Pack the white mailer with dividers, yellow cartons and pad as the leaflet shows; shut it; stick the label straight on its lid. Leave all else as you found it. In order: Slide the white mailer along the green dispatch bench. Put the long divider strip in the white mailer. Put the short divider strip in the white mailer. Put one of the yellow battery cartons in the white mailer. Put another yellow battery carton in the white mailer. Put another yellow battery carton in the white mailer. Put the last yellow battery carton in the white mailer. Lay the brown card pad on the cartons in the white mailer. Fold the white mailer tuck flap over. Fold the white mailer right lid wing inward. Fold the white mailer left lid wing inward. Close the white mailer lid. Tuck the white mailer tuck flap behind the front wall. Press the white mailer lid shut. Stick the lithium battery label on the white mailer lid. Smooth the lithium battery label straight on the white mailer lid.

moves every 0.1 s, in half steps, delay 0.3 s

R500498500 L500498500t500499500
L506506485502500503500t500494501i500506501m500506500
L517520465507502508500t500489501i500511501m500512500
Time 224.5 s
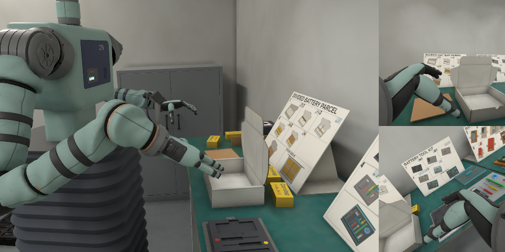C515 R503560409539547579574536443081t513490603i518589604m503590605e403565387 L491566545542556428410534473081t513510603i518411604m503411605e385539596

L525530442511504515500t500485501i500512501m500512500
L531538425516506521500t500487500i500511500m500512500
L535542416518506524500t500489500i500511500m500512500
L534542414519504526500t500488500i500511500m500512500
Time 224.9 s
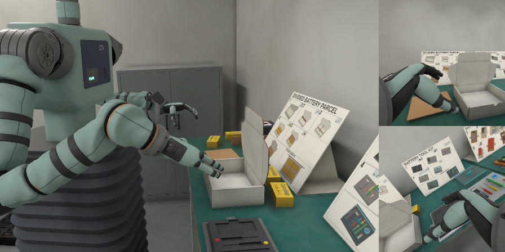C515 R503560409539547579574536443081t513490603i518589604m503590605e403565387 L494570540539560430408531475071t513503604i518419606m503418605e386545591

L534542414522504527500t500487500i500511500m500512500
L534542414522506527500t500496500i500505500m500505500
L532540415521506525500t501488498i500507499m500504499e587538439
L532540418520504523500t500499500i500503500m500503500e596522467
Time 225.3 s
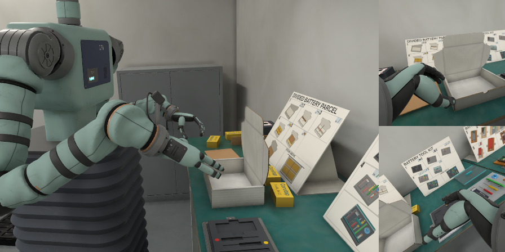C515 R503560409539547579574536443081t513490603i518589604m503590605e403565387 L501580521524575438403516482043t513488605i518433606m503433605e398565572

L527534430517502518500t500497500i500504500m500504500e588512485
L519524448511502512500t501487497i500511498m500506499e569504491
L509512472506502506500t499500500i500502500m500502500e542502497
L502502492t500490497i500507498m500504499
